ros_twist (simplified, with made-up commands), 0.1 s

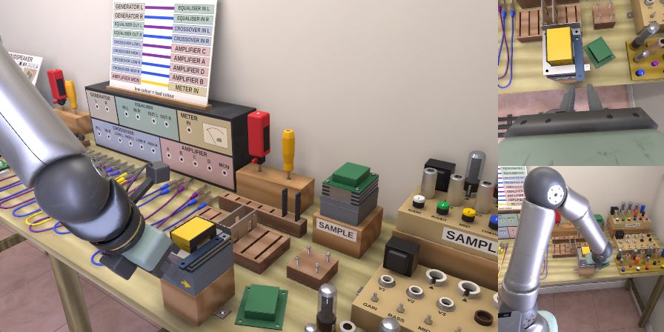R 350 -311 136, 52 0 -86, 0 -100 0, 23. Camera 22 -727 539, 72 56 -41, 61 -79 -3

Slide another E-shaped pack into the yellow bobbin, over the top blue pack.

twist: {linear: {x: 0.000, y: 0.000, z: 0.000}, angular: {x: 0.00, y: 0.00, z: 0.00}}
gripper: {position: 0.023}
